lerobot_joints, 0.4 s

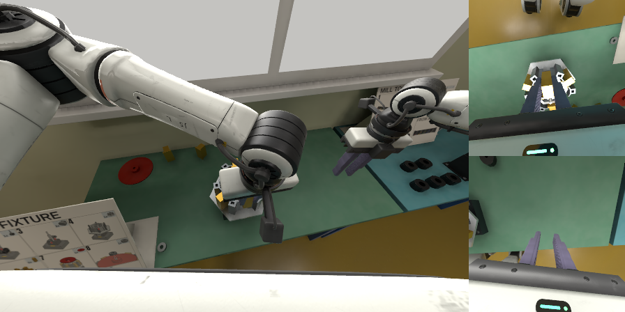R joints 98 68 -105 109 -90 82 -140, 423 -345 177, 0 0 -100, 0 -100 0, 31. L joints 101 4 -97 117 -91 85 125, 308 -32 217, 17 4 -99, -21 98 0, 24. Torso joints 402. Base. Head 1 52. Camera 145 1 603, 62 1 -79, 2 -100 0
{"right_j1.pos": 97.5, "right_j2.pos": 68.0, "right_j3.pos": -104.6, "right_j4.pos": 108.6, "right_j5.pos": -89.8, "right_j6.pos": 82.0, "right_j7.pos": -139.8, "right_grip.pos": 24, "left_j1.pos": 101.3, "left_j2.pos": 3.5, "left_j3.pos": -97.1, "left_j4.pos": 116.6, "left_j5.pos": -90.8, "left_j6.pos": 85.0, "left_j7.pos": 124.9, "left_grip.pos": 18, "t1.pos": 401.5, "forward.pos": 0.0, "left.pos": 0.0, "turn_left.pos": 0.0, "pan.pos": 0.9, "tilt.pos": 51.9}

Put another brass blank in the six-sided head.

{"right_j1.pos": 97.5, "right_j2.pos": 68.0, "right_j3.pos": -104.6, "right_j4.pos": 108.7, "right_j5.pos": -89.8, "right_j6.pos": 82.0, "right_j7.pos": -139.8, "right_grip.pos": 24, "left_j1.pos": 100.5, "left_j2.pos": 2.7, "left_j3.pos": -98.4, "left_j4.pos": 116.5, "left_j5.pos": -92.6, "left_j6.pos": 84.4, "left_j7.pos": 126.2, "left_grip.pos": 0, "t1.pos": 401.7, "forward.pos": 0.0, "left.pos": 0.0, "turn_left.pos": 0.0, "pan.pos": 0.9, "tilt.pos": 51.9}
